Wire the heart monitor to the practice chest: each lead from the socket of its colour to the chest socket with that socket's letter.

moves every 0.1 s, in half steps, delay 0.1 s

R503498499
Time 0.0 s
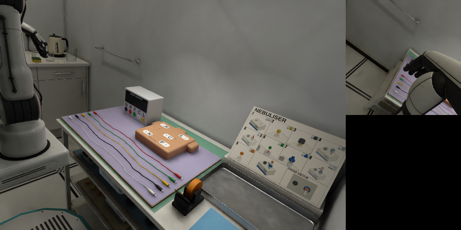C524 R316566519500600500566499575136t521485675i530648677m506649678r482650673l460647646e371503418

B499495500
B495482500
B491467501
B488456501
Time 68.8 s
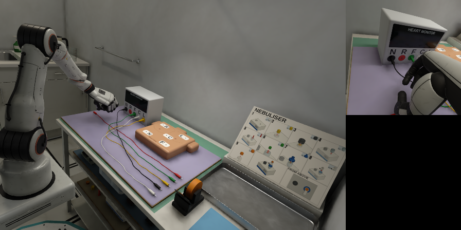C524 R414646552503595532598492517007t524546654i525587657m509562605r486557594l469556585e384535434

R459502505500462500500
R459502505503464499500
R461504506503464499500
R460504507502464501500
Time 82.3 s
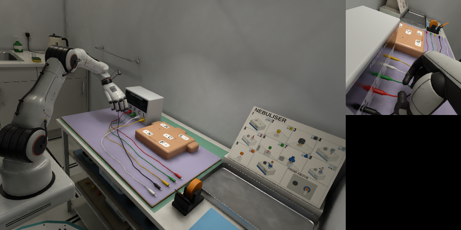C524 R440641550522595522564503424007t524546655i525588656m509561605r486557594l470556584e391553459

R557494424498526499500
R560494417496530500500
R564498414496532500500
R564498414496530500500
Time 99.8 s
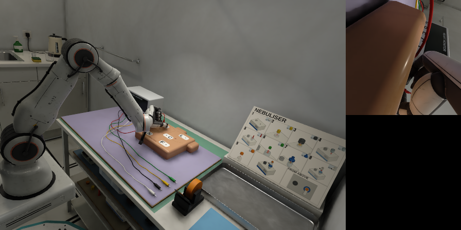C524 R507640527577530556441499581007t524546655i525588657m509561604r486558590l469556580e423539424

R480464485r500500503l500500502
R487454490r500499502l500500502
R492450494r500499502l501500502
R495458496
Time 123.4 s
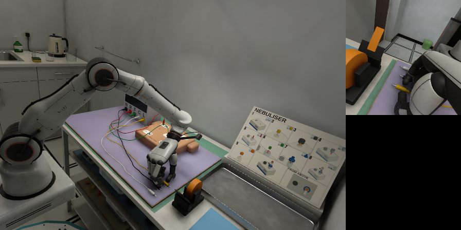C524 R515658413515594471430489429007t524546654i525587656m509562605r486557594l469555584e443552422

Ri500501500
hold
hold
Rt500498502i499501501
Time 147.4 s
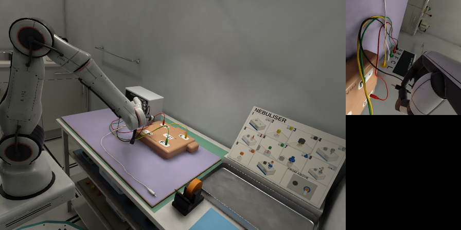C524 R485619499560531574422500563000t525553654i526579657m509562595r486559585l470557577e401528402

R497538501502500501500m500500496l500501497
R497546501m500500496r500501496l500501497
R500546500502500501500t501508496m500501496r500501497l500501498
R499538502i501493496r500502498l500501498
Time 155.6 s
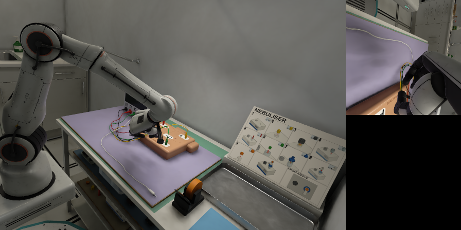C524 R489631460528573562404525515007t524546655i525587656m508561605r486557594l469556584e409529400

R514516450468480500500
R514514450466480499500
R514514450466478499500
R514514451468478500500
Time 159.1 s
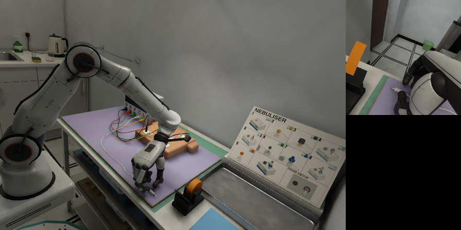C524 R500655399515595472431490429007t524546655i525587656m508561605r486557594l469556584e431540413

R500514500
R498512499
R498510499
R498508499
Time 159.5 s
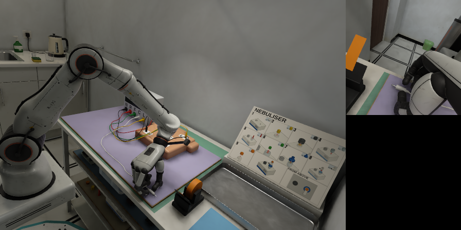C524 R501658399516595472431490429006t525547654i525587656m508561605r486557594l469556584e432541414

hold
Rt499498501
Rt499498502
hold
Rt499500502i500497500
Rt499503501i500495500
hold
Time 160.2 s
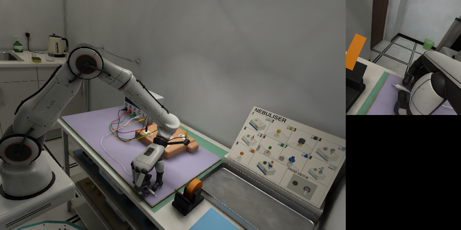C524 R501659399516595472431491428006t525547653i525587657m508561605r486557594l469556584e432541414

Rt499503501i500495500
Ri501495500m500501501
Ri501495500
Rt499503501i501494500
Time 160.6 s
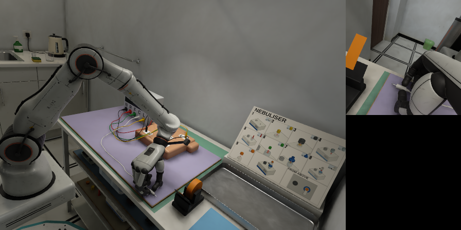C524 R501658399516595472431491428002t525549654i526582657m509561605r486557594l469556584e432541414

Rt500504501i501495500
Ri500500499
Rt499500500i500499499
Rt500502498i500497498m500500498r500500498l501500499
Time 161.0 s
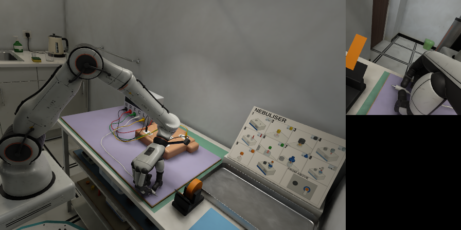C524 R501658399516595472431491428000t525549655i527577657m509562606r486557594l469556584e432541414

Rt499503498i500495498m500499495r500500496l501501496
Rt500504499r500500496
Ri500497499m500500495r500500496l501501496
Rm500500495r500500496l500501497
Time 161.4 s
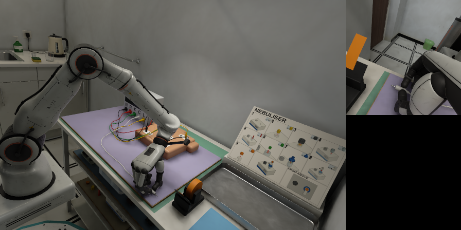C524 R501659399516595472431491428000t525549654i526576656m509561602r486557591l470556581e432541414

Rr500500496l500501497
Rm500500496r500501496l500501497
Rm500500496r500501496l500501497
R497498497
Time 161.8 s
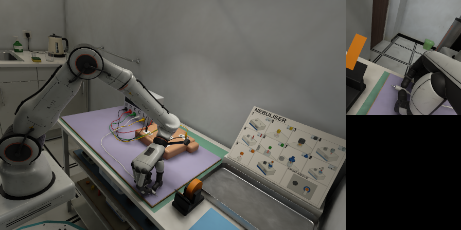C524 R501659399516595472431491428000t525549654i526575656m509562596r486557586l470558577e432541414

R497490497m500501497r499501497l500501498
R497480497
R498470499500502500500i500498499m500501499r499502499
R499460502507508499500m500500502r500501501l501499502
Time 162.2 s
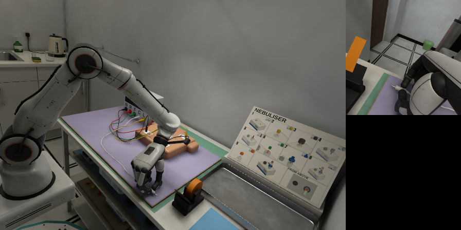C524 R500657398515595472431490429000t525550654i526576656m509563592r486558582l469559574e431541413

R501450503516512498500m500500503r500500502
R501444507520518498500m500500503r500500503l501498503
R501444513525522497500t500502499i500498499m500500502r500500502
R502446520528522496500
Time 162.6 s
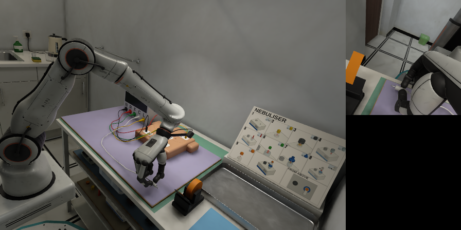C524 R501647400515597480425498434000t525550654i526576657m509563595r486559584l470558576e427537410

R502448527528522494500
R503454536528524494500t500503499i501497499
R504458543528524496500t500504499r500500499l500501499
R505466545528522496500i500496499m500500499r500501498l500501498
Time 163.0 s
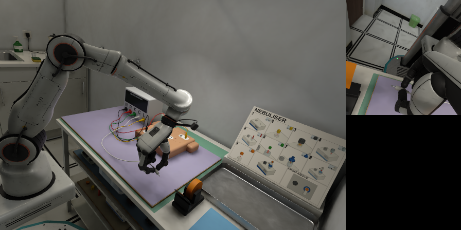C524 R501636407517599498415513450000t525550654i526576657m509562595r486559585l470557577e422534405

R505472550528522494500i500496498m500501497r500501497
R504478554530524495500t501504498i501495498l501501498
R506482554530522495500r499501498
R506486554528522494500m500500499
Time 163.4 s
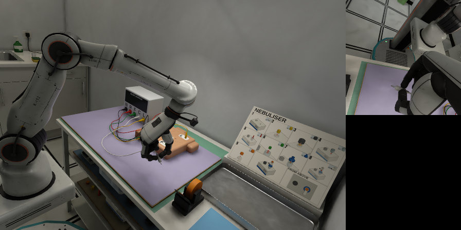C524 R503629419521597515408525470000t524550655i526576657m509563593r486560583l469558575e420533403

R505488556530522495500
R505492556530522495500
R505494556530522495500
R504494558530524495500
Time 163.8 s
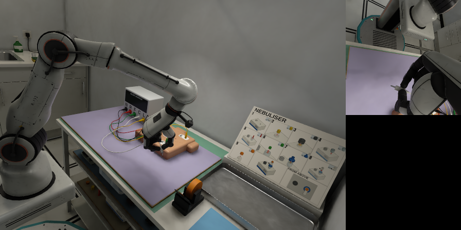C524 R505626432528591530406532492000t525550655i527576657m509563592r485560582l469559575e419533402

R503494555528524494500
R503496555528522494500
R503496555530522495500
R505496556531522493500
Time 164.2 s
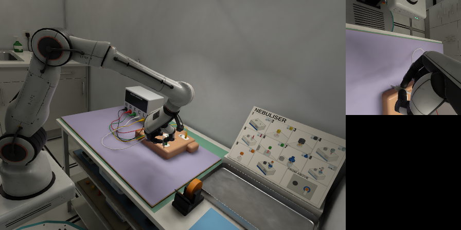C524 R507625446538582542407535515000t525550655i527576657m509563592r485560582l469559575e415531401

R503496555531522493500
R502496557530524495500
R502498557530524495500
R502496557529522493500
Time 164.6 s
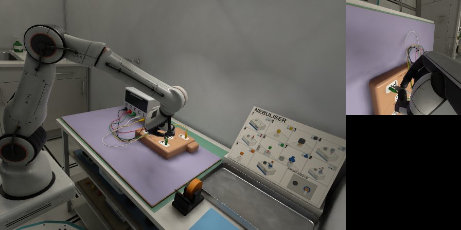C524 R509623459549571551413532539000t525550655i527576657m509563592r485560582l469559575e411530400

R502496557529522493500
R502496557530522495500
R503498555530524495500
R502498557528524494500
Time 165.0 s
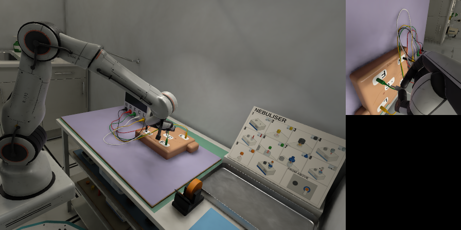C524 R511621472561557555423525559000t525550655i527576657m509563592r485560582l469559575e408529400

R500498556528522494500
R500498556528522494500
R501500555528522494500
R501500550526520494500
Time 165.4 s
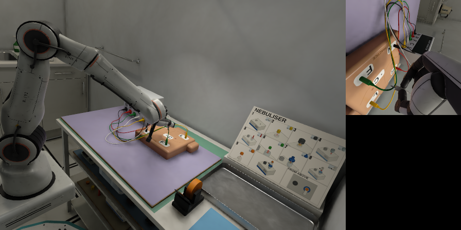C524 R513620485572544554436513575000t525550655i527576657m509563592r485560582l469559575e406529402

R500500543522518494500
R498502532517514496500
R498502521510508498500
R498502510505504498500
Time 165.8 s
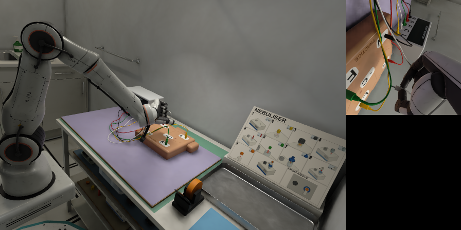C524 R515618494580533550447502585000t525550655i527576657m509563592r485560582l469559575e407529404

Rt500504499
Rt500503499i500497498m500500501r500499501l500499501
Rm500499503r500499502l501499502
R498502499t500504498i500496498r500499503
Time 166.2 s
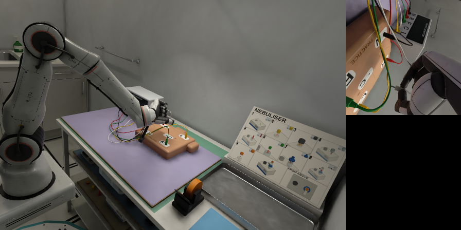C524 R515619496582531549449500586000t525550655i527576657m509563592r486560582l469559575e407529405

R498512499502500501500t500507498i501493497r500500501
R496526498505500504500t501509497i502492496m500501498r500501498l500501499
R497536497505500504500m500501497r500501497l500501497
R499540497504500502500t501509496i502491495m500501496r500501496
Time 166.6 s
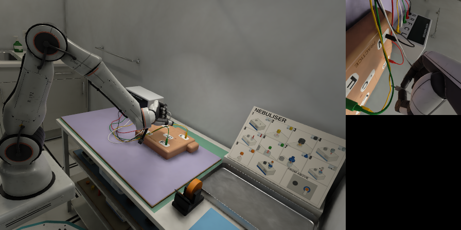C524 R514622496581531549449498586000t524551655i526576658m509562594r486559584l469558576e409530406

R501538498502500501500m500501497r500501497l500501498
R498536499502500501500l500501498
R499528502
R498524506
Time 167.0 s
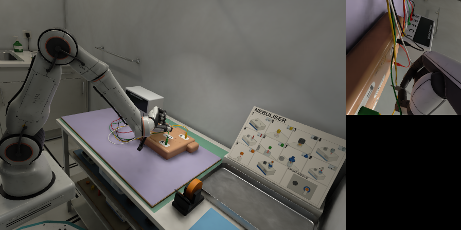C524 R514630496581531550449496586000t525551655i527576658m509564590r486561580l469559573e415532408

R498518506
R498512504
R499510502
R497508501
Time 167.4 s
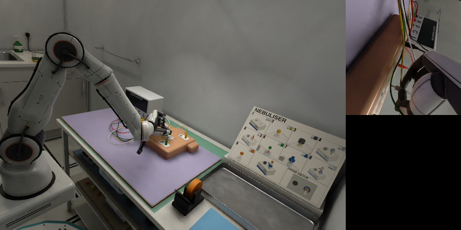C524 R514635497581531550449496586000t525551655i527576658m509564590r486561580l468560572e419534410

R499506502
R501504503
R500504500t501510496i501490495m500500499
R497502497t501511495i501488494
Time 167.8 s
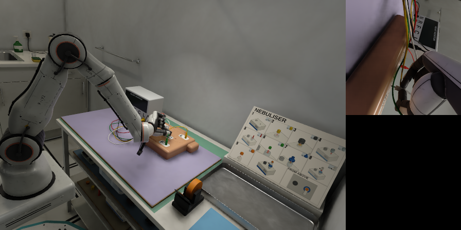C524 R515636497581531550449496586000t524551655i527576658m509564590r486561580l468560572e420534411

R494502493t502513494i502487492
R496504494t502515493i503485491
R499504497t503517492i504484490
R500506500t503518491i504482489
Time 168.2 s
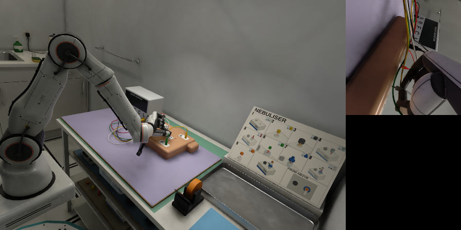C524 R514637497581531550449496586000t524551655i527576658m509564589r486561580l468560572e420534410

R500504500r499501499
Ri504482489
hold
hold
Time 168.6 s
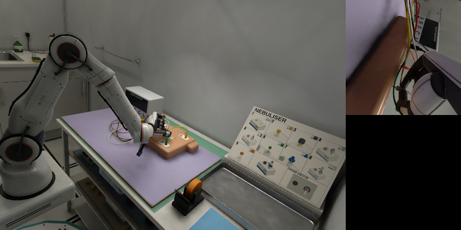C524 R514637497581531550449496586000t523551655i526576658m509564589r485561579l468560572e420534411

hold
Rt504524487i505476484
Rt505526485i506475482
R500506500
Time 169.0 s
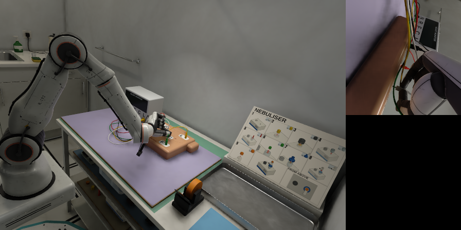C524 R514637497581531550449496586000t523551655i526575658m509564589r485561579l468560572e420534411

R498510499
R498512499
R498514499
R498512499
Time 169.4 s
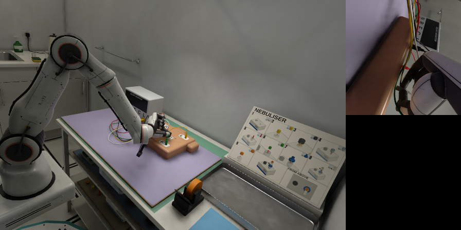C524 R515638497581531550449496586000t523552655i526575658m509564589r485561579l468560572e421535411

R498514499
R498516499
R498518499
R498520499
